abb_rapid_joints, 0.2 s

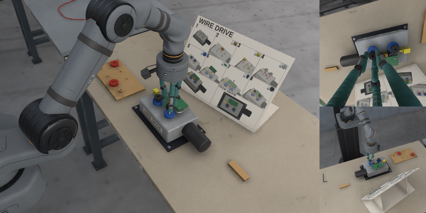R joints 13 -25 39 87 -18 63 -36, 620 43 126, 0 -1 -100, -51 86 0, 26. Torso joints 801. Base. Camera 161 -584 877, 39 60 -70, 84 -54 2
MoveAbsJ [13.3,-24.5,38.7,87.4,-17.5,63.4,-36.1], vmax, fine, tool0;
g_MoveTo 25.8;
Set_torso [801.1];
Set_base [0.0,0.0,0.0];

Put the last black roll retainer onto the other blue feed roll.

MoveAbsJ [13.2,-24.5,38.9,87.3,-17.5,63.3,-36.0], vmax, fine, tool0;
g_MoveTo 15.9;
Set_base [0.0,-0.2,0.0];
